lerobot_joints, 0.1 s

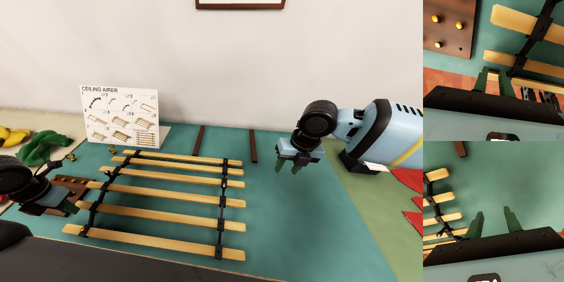R joints 115 43 -96 105 91 -85 61, 486 -201 157, 0 0 -100, 1 -100 0, 44. L joints 119 105 -113 125 80 -77 23, 284 494 80, 0 -2 -100, 3 -100 2, 24. Torso joints 444. Base. Head 8 44. Camera 174 11 560, 71 10 -69, 14 -99 0
{"right_j1.pos": 115.2, "right_j2.pos": 43.1, "right_j3.pos": -96.2, "right_j4.pos": 104.9, "right_j5.pos": 91.3, "right_j6.pos": -85.3, "right_j7.pos": 61.3, "right_grip.pos": 40, "left_j1.pos": 119.2, "left_j2.pos": 104.9, "left_j3.pos": -113.4, "left_j4.pos": 124.9, "left_j5.pos": 79.6, "left_j6.pos": -76.9, "left_j7.pos": 23.3, "left_grip.pos": 22, "t1.pos": 443.7, "forward.pos": 0.0, "left.pos": 0.0, "turn_left.pos": 0.0, "pan.pos": 8.0, "tilt.pos": 43.9}

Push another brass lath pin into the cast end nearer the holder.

{"right_j1.pos": 115.0, "right_j2.pos": 43.0, "right_j3.pos": -96.3, "right_j4.pos": 104.8, "right_j5.pos": 91.2, "right_j6.pos": -85.2, "right_j7.pos": 61.2, "right_grip.pos": 40, "left_j1.pos": 122.6, "left_j2.pos": 101.1, "left_j3.pos": -115.8, "left_j4.pos": 114.4, "left_j5.pos": 82.3, "left_j6.pos": -76.3, "left_j7.pos": 16.4, "left_grip.pos": 22, "t1.pos": 444.8, "forward.pos": 0.0, "left.pos": 0.0, "turn_left.pos": 0.0, "pan.pos": 8.2, "tilt.pos": 43.9}
